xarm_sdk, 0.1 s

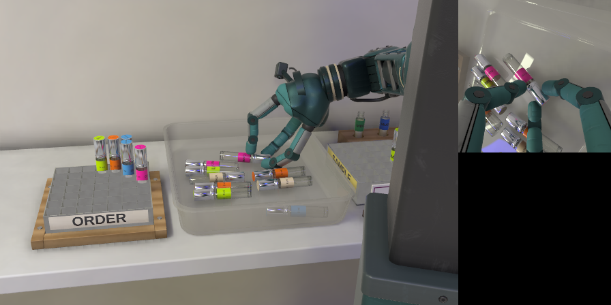R 378 278 24, -12 55 -83, 19 -81 -56, 23, tips 0 -21 153, 17 10 152, -17 10 152. Base. Camera -459 135 427, 88 21 -43, 24 -97 1
arm.set_servo_cartesian([377.7, 277.5, 23.5, -146.0, -0.6, 13.0])
arm.set_gripper_position(133)
arm.move_thumb(0.0, -20.7, 152.8)
arm.move_index(17.1, 9.9, 152.0)
arm.move_middle(-16.7, 9.6, 151.9)
base.move(0.0, 0.0, 0.0)

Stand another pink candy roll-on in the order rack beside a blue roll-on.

arm.set_servo_cartesian([377.0, 277.0, 20.0, -146.3, -0.5, 13.0])
arm.set_gripper_position(143)
arm.move_thumb(0.0, -20.7, 152.3)
arm.move_index(18.1, 10.0, 152.9)
arm.move_middle(-18.2, 10.0, 153.1)
